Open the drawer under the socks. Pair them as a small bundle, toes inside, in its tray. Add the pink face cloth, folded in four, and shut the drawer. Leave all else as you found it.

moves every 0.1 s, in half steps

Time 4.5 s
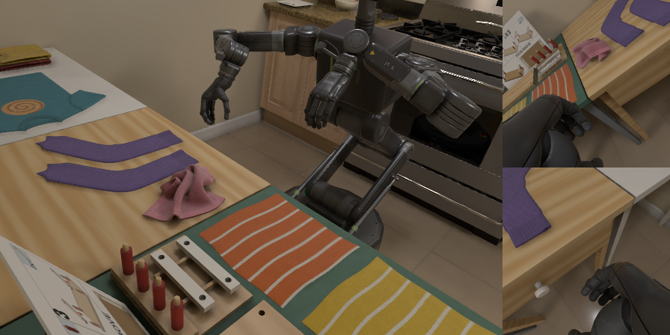C533 R484643545527577442413545519048t515515624i521578625m504578625r488579622l473581610e484605646 L556615500501600500569499572038t515480624i521427625m504426626r488426622l472424610e635590473

R485542485487536480500 L479506517e476486503
R485542485487536481500 L479504517e476492503
R485542483487534481500 L481506517e474496505
R485542471489534482500 L481504517
R488540456489530484500 L481504517500498500500
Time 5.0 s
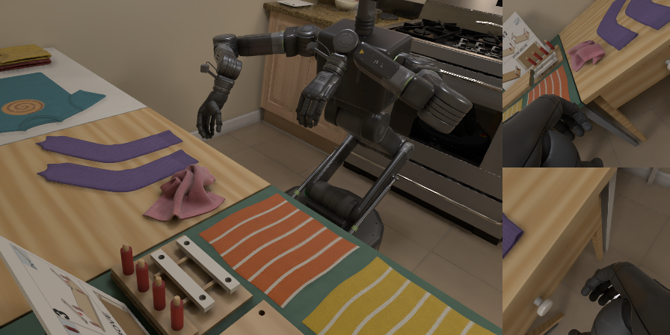C533 R480653539520566428430561537048t515515624i521578625m504578625r488579622l473581610e485610644 L551616503501600500569499573038t515480624i521427625m504426626r488426622l472424610e629588474

R488542440491528486500 L481506515
R488540432491526486500 L483506515
R493538430492522488500 L487504514
R496534438494516492500 L490502512
R500528450496510496500
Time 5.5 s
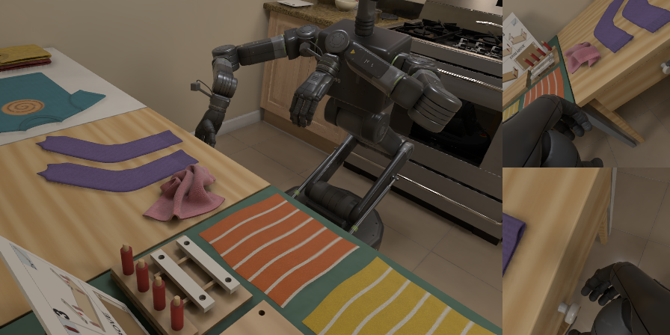C533 R477662524513560421444570544048t515515624i521578625m504578625r488579622l473581610e486617629 L547618506501600500568499573038t515480624i521427625m504426626r488426622l472424610e623588475

R501524460
R501518472
R503512482
R502504490
R502500496
